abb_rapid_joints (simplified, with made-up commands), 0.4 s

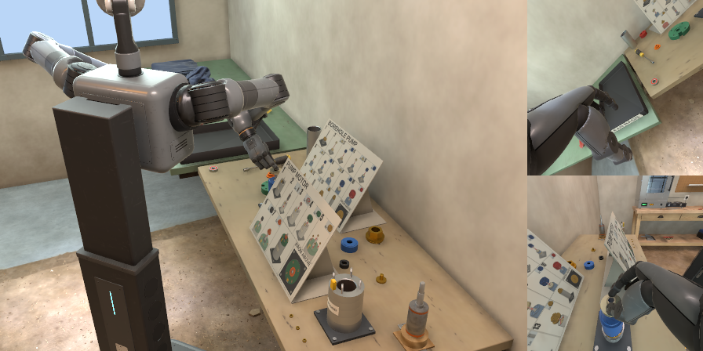R joints 78 29 -104 61 -96 101 34, 524 -202 972, 31 -48 -82, -88 -46 -7, 2, tips 17 34 123, 25 61 124, 6 45 64, -14 42 56. L joints 77 91 -104 101 93 -18 -13, 602 418 1054, 12 16 -98, -82 57 -1, 49, tips 16 -1 124, 28 -91 125, 6 -44 75, -13 -41 66. Torso joints 816. Base. Camera -1019 -917 1857, 79 39 -48, 43 -90 -2
T_ROB_R: MoveAbsJ [78.4,29.3,-103.8,61.0,-95.6,101.0,33.6], v10, fine, tool0;
T_ROB_R: g_MoveTo 1.9;
T_ROB_R: Set_thumb [17.1,34.4,123.0];
T_ROB_R: Set_index [24.7,60.6,124.3];
T_ROB_R: Set_middle [5.6,45.1,63.5];
T_ROB_R: Set_ring [-13.5,42.5,56.3];
T_ROB_L: MoveAbsJ [76.8,90.6,-103.7,101.4,93.3,-18.2,-12.7], v10, fine, tool0;
T_ROB_L: g_MoveTo 49.4;
T_ROB_L: Set_thumb [16.4,-1.3,123.5];
T_ROB_L: Set_index [27.6,-90.6,124.7];
T_ROB_L: Set_middle [5.6,-43.8,74.9];
T_ROB_L: Set_ring [-13.1,-40.6,66.4];
Set_torso [815.5];
Set_base [0.0,0.0,0.0];

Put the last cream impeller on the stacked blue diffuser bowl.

T_ROB_R: MoveAbsJ [76.7,27.3,-104.3,58.2,-96.4,99.6,33.3], v50, fine, tool0;
T_ROB_R: g_MoveTo 0.0;
T_ROB_R: Set_thumb [20.0,44.7,119.8];
T_ROB_R: Set_index [23.8,50.1,120.5];
T_ROB_R: Set_ring [-13.4,42.5,56.2];
T_ROB_L: g_MoveTo 49.5;
T_ROB_L: Set_thumb [16.5,-1.4,123.5];
T_ROB_L: Set_index [27.8,-89.9,124.7];
T_ROB_L: Set_middle [5.6,-44.3,74.8];
T_ROB_L: Set_ring [-13.2,-40.6,66.5];
